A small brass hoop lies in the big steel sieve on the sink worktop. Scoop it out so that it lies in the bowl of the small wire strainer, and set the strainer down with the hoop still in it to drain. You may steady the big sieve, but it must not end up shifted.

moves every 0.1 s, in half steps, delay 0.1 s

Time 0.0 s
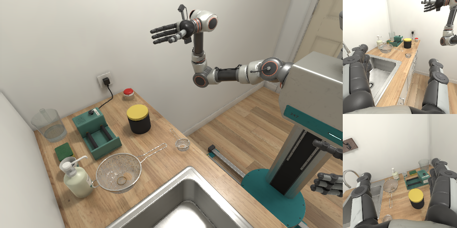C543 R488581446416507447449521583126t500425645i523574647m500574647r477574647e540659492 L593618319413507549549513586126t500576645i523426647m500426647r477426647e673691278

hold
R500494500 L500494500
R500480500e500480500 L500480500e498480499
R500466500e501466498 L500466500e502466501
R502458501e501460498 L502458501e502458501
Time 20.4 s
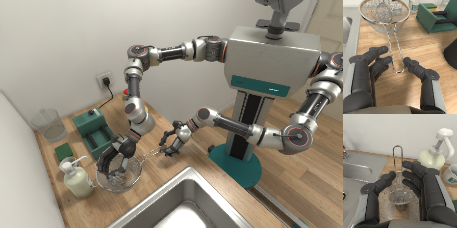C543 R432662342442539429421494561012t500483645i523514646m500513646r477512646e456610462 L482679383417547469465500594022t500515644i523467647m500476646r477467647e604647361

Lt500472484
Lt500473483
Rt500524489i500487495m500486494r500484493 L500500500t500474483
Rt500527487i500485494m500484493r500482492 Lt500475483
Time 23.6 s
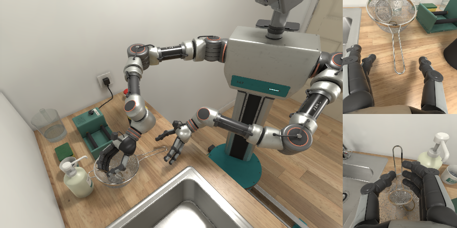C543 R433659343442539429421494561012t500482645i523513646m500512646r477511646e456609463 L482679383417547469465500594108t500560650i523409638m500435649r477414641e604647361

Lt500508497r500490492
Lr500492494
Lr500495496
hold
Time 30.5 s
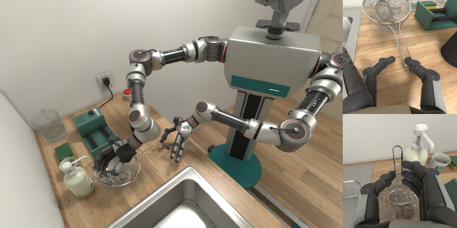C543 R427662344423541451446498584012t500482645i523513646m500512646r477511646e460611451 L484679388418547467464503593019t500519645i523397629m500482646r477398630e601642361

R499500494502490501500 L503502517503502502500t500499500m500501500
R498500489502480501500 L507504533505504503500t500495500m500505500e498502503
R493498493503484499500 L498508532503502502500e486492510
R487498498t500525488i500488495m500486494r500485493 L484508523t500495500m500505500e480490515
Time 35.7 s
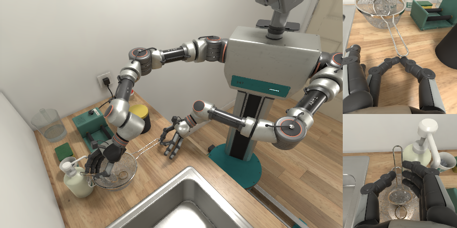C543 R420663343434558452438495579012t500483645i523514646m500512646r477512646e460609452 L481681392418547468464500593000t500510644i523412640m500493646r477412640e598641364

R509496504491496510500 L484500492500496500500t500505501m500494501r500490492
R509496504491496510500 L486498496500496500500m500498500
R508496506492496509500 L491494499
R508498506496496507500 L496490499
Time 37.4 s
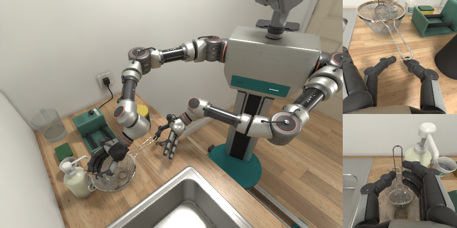C543 R422664343432549445435494576012t500483645i523514646m500512646r477512646e458610455 L476677391419547466461500592014t500517645i523398629m500485647r477397629e594638367

R501504503
hold
R502502501
R503502502
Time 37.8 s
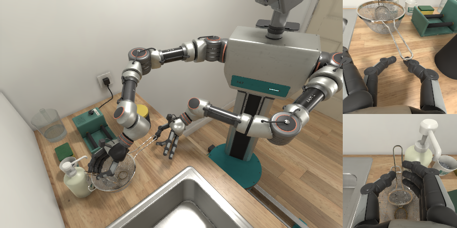C543 R422664343432550445435494576012t500483645i523514646m500512646r477511646e458610455 L476677391419547466461500592014t500517645i523398629m500485647r477397629e594638367

R505500503t500523489m500486494r500485493e500492500
Rt500526487i500486494m500485493r500483492
R502502501t500529484i500485493m500483492r500482491
Rt500526487i500487494m500485493r500484492
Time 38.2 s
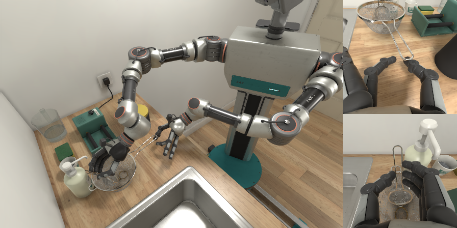C543 R423664344432549445435494576012t500483645i523514646m500512646r477511646e458609455 L476677391419547466461500592014t500517645i523398629m500485647r477397629e594638367

Rt500529485i500485494m500483493r500482492
Rt500530484m500483492r500482491
R498502499
R494504494506498494500i500484493
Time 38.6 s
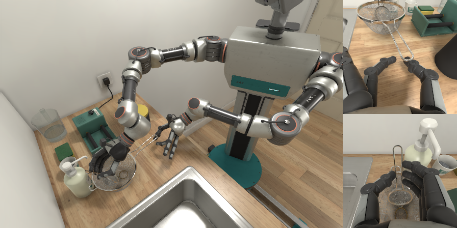C543 R423665344432550445435494576012t500483645i523513646m500512646r477511646e458609455 L476677391419547466461500592014t500517645i523398629m500485647r477397629e594638367

R492508490511496488500 L500500500
R491510489512496486500t500528485i500485494m500484493r500483492
R491510489511496488500t500523490i500489496m500487495r500486494
R492508487512494489500t500521491m500488495r500487495 L502500501
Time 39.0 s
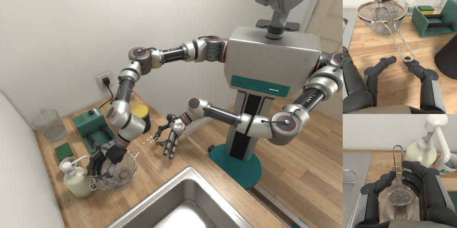C543 R421666342438559448433494574012t500483645i523513646m500512646r477511646e459609453 L476677391419547466461500592014t500517645i523398629m500485647r477397629e594638367

R492508490512494489500t500525488i500488495m500486494r500485493
R495506489509496490500t500522491i500489496m500487495r500487495
R495506489508496491500t500522490r500487494
R496504492506496492500
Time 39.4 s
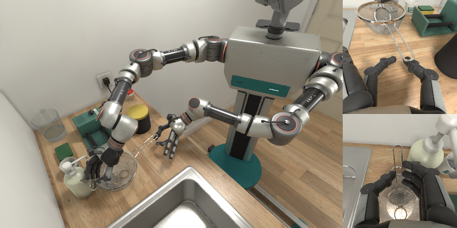C543 R420668339445568451429494571012t500482645i523514646m500512646r477511646e461609449 L476677391419547466461500592014t500517645i523398629m500485647r477397629e594638367

R499500494504494493500
R501496496505494496500
R502496497504496498500 L502500501
R502496497502496497500
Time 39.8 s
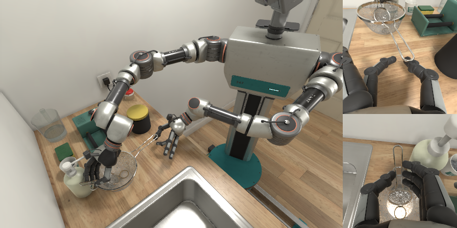C543 R420668338450572452426494567012t500482645i523514646m500512646r477511646e461610447 L476677391419547466461500592014t500517645i523398629m500485647r477397629e594638367

R499496497503498495500
R498496499506500494500
R499498497506500494500
R499498497506498494500 L502500501
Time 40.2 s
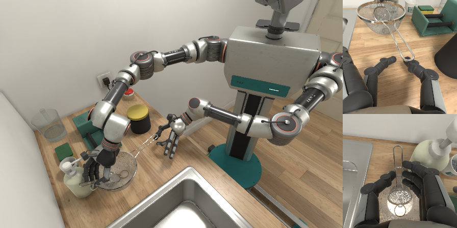C543 R420668338453576454425494566012t500482645i523514646m500512646r477511646e462610445 L476677391419547466461500592014t500517645i523398629m500485647r477397629e595638367

R498498499506500494500
R500500500505500496500
R501500498505500496500
R500500500
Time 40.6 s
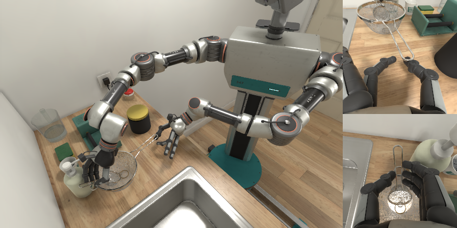C543 R420668338456579457425494566012t500482645i523514646m500512646r477511646e463610443 L477677391419547466461500592014t500517645i523398629m500485647r477397629e595638367

R502500501504500498500
R503500502504500498500 L501500503
hold
R502500501501500498500
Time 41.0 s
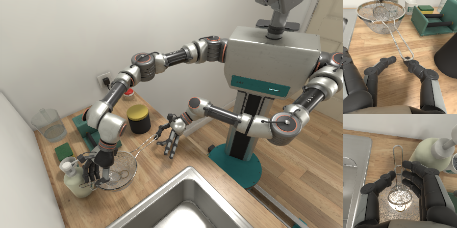C543 R420668338458581460425494566012t500482645i523514646m500512646r477511646e464610442 L477677391419547466461500592014t500517645i523398629m500485647r477397629e595638367

hold
hold
R501494506493504507500
R502488511486506514500
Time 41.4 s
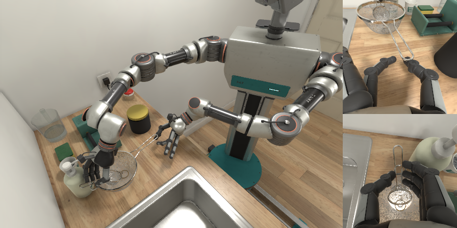C543 R421668338458581459425494566012t500482645i523514646m500512646r477511646e464610441 L477677391419547466461500592014t500517645i523398629m500485647r477397629e595638367

R504486512482506517500
R504490512482506517500
R504494512481508518500
R505496513482508519500
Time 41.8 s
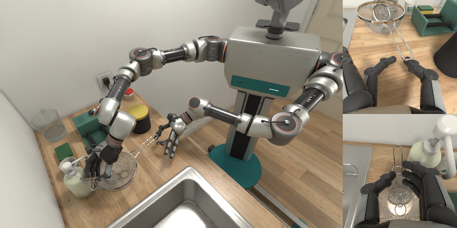C543 R421665340445568451429494571012t500482645i523514646m500512646r477511646e461608449 L477677392419547466461500592014t500517645i523398629m500485647r477397629e595638367

R508496513483506518500
R510498514484506516500
R511500512488504514500e496500509
R509502508491504510500e498500506
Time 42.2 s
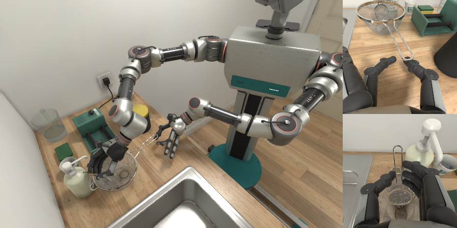C543 R423664343435554446434494575012t500482645i523514646m500512646r477511646e459608454 L477677391419547466461500592014t500517645i523398629m500485647r477397629e595638367

R504504505e499502502
hold
R502502504 L500500500
R505502503
